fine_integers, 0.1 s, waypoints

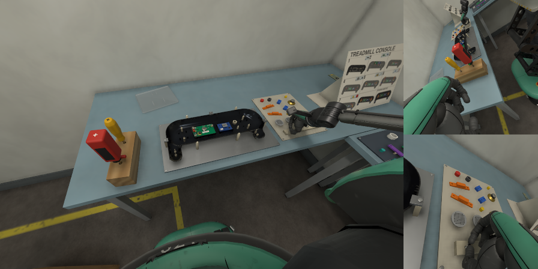R 422 -532 19, 0 -1 -100, 87 -49 0, 0, tips 18 35 106, 19 54 109, 6 43 68, -10 40 60, -21 40 55. L 342 459 223, -1 0 -100, -26 97 0, 16, tips 17 -25 107, 17 -68 108, 6 -43 74, -10 -41 66, -21 -39 59. Base. Head -15 47. Camera 117 -21 516, 59 -18 -79, -25 -97 2
42152,-53203,1884,27109,15787,-82,0,1777,3532,10646,1915,5375,10869,625,4337,6796,-969,4036,5997,-2116,3973,5456,34182,45949,22262,4055,-31076,17,1563,1710,-2521,10678,1706,-6842,10761,621,-4325,7372,-973,-4064,6635,-2093,-3870,5944,0,0,0,-2582,8151

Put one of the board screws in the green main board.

42318,-52654,6494,27170,15804,10,0,1868,4020,10446,1989,4906,10614,625,4337,6496,-969,4136,5697,-2116,4073,5256,34163,45969,22343,4056,-31077,18,1596,1708,-2530,10677,1688,-6863,10849,621,-4329,7386,-977,-4072,6643,-2065,-3861,5935,-13,-1,14,-2524,8154
